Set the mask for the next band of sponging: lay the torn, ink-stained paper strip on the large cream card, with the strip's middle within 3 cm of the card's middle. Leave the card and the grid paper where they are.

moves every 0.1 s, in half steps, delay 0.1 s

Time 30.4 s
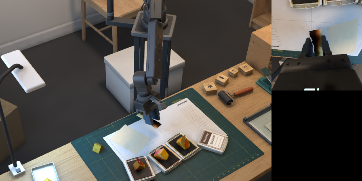C542 R524820566526594476433499426028

R432524441498510498500
R440540450498508498500
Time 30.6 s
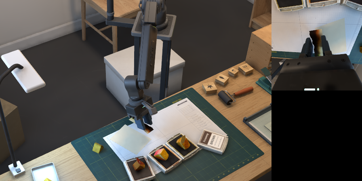C542 R514820557526593475430500429028

R460548466498506500500
R480546482500504500500
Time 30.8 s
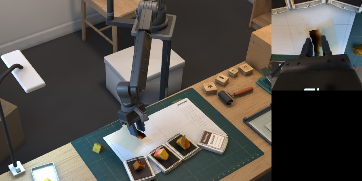C542 R508824552525593474428500431028

R494532493
R498518498
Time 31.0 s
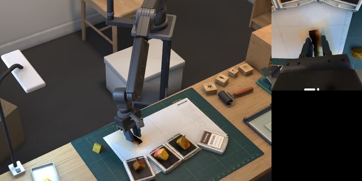C542 R505829550525593474427500432028

R500506500498500500500
hold
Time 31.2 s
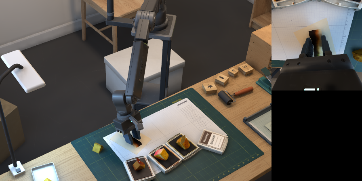C542 R505831549525593474427501432028

hold
hold
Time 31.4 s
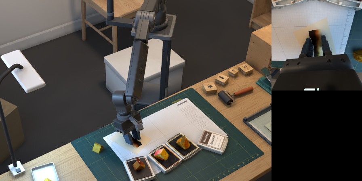C542 R505832550525593473427500432028

R500500500500500500515
hold
hold
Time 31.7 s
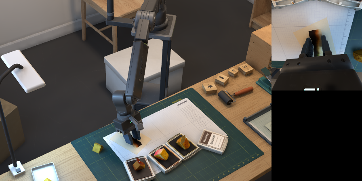C542 R505832550525593473427500432028

hold
hold
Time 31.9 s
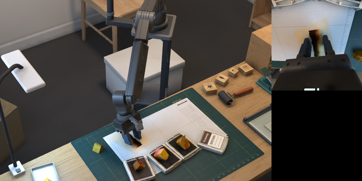C542 R505832550525593473427500432042

hold
R502496500500500500540
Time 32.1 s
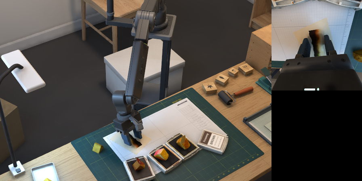C542 R505832550525593473427500432043

R500482502500500500540
R501466504500500500540
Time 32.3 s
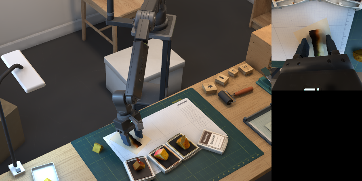C542 R505831550525593473427500432056

R500446510500500500533
R502432520
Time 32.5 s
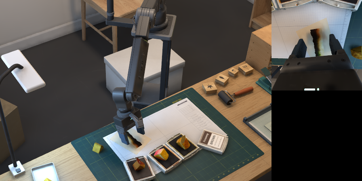C542 R505827550525593473427500432074

R504426530
R506432538
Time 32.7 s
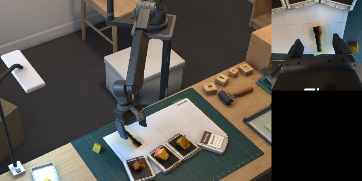C542 R505819553525593473427500432092

R507444540
R506458536
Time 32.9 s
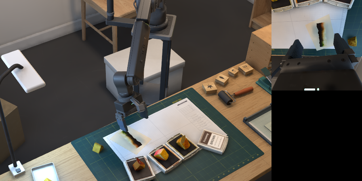C542 R506812557525593473427500432094

R503476522
R502492508
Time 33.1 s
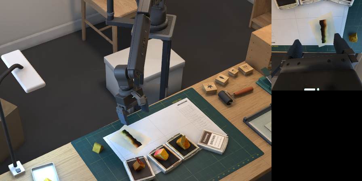C542 R506808560525593473427500432094

hold
hold
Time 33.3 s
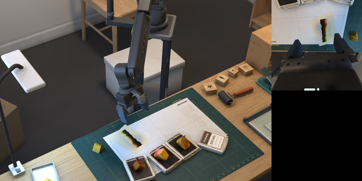C542 R506808561525593473427500432094

R500500500
hold
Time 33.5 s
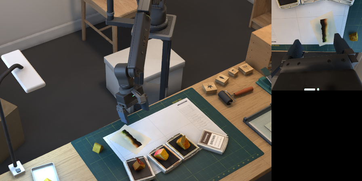C542 R507808561525593473427500432094

hold
hold
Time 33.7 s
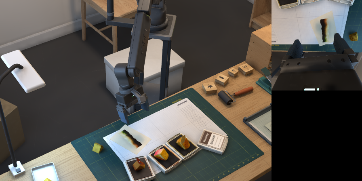C542 R507808561525593473427500432094

hold
hold
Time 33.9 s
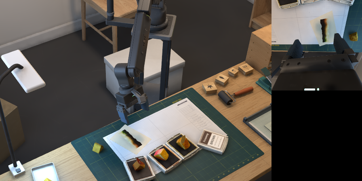C542 R506808561525593473427500432094

done
